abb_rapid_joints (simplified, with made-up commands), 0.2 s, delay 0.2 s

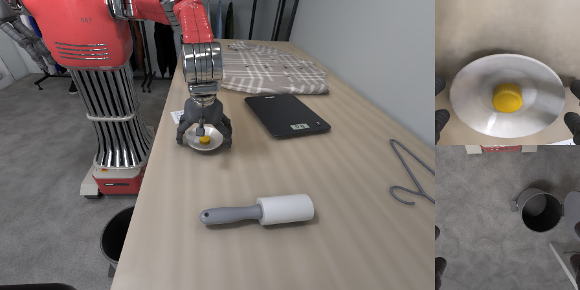R joints 115 10 -86 86 105 -98 -13, 505 34 967, 0 0 -100, 0 100 0, 126, tips 18 -74 147, 18 74 147, -18 74 147, -18 -74 147. L joints 108 40 -121 37 -69 94 -103, 610 519 804, -26 3 -96, -12 -99 0, 121, tips 18 69 147, 18 -68 147, -18 -68 147, -18 68 147. Torso joints 291. Camera 1063 513 1159, -76 7 -64, 5 100 5
T_ROB_R: MoveAbsJ [114.8,10.1,-85.6,85.8,104.6,-98.0,-12.7], v10, fine, tool0;
T_ROB_R: g_MoveTo 126.1;
T_ROB_R: Set_thumb [18.4,-73.8,146.7];
T_ROB_R: Set_index [18.4,73.6,146.7];
T_ROB_R: Set_middle [-18.4,73.6,146.7];
T_ROB_R: Set_ring [-18.4,-73.6,146.7];
T_ROB_L: MoveAbsJ [107.5,39.7,-121.2,37.4,-68.7,94.2,-102.8], v10, fine, tool0;
T_ROB_L: g_MoveTo 121.0;
T_ROB_L: Set_thumb [18.4,68.6,146.8];
T_ROB_L: Set_index [18.4,-68.4,146.6];
T_ROB_L: Set_middle [-18.4,-68.4,146.6];
T_ROB_L: Set_ring [-18.4,68.4,146.6];
Set_torso [290.8];

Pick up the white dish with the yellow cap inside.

T_ROB_L: MoveAbsJ [107.3,39.5,-121.1,36.9,-68.7,94.2,-103.0], v10, fine, tool0;
T_ROB_L: g_MoveTo 102.6;
T_ROB_L: Set_thumb [18.4,57.8,146.8];
T_ROB_L: Set_index [18.4,-57.8,146.7];
T_ROB_L: Set_middle [-18.4,-57.8,146.7];
T_ROB_L: Set_ring [-18.4,57.8,146.7];
